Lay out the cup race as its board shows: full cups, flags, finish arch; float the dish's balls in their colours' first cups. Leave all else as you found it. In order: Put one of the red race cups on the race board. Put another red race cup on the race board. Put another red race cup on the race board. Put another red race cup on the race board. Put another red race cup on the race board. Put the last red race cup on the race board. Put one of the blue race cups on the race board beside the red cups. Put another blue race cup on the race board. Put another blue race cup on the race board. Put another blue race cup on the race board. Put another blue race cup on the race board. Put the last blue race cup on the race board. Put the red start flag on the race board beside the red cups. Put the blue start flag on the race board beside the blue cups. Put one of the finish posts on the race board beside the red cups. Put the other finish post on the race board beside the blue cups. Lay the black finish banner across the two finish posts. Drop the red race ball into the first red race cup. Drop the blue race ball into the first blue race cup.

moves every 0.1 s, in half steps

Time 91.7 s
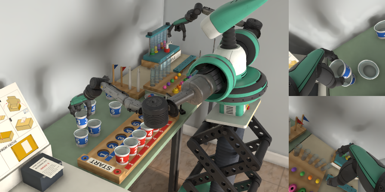C529 R555672751496600503414495551082t515499624i524595625m506595626r490541566l478539560e658645716 L434711582498600499593501462049t515486624i524423625m507422625r490458556l478458551e513661509

L598500509500510498500
L598500509502510498500
L596504509502510498500
L596508507500510498500
L596514509500508498500
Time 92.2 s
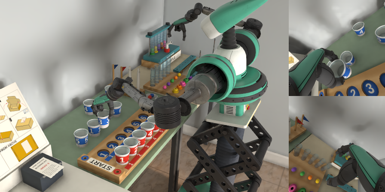C529 R555672751496600503414495551082t515499624i524595625m506595626r490541566l478539560e658645716 L460712584498600500589501455048t515486624i524423625m507422625r490458556l478458551e523654499

L590524507500506498500
L580534507500506498500
L562544505500506498500
L542550502500506498500
L522546500
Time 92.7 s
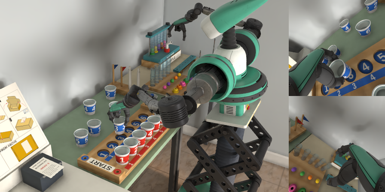C529 R555672751496600503414495551082t515499624i524595625m506595626r490541566l478539560e658645716 L476722585499600500587501450048t515486624i524423625m507422625r490458556l478458551e527651495

L510534502
L504518500
hold
hold
L500498500
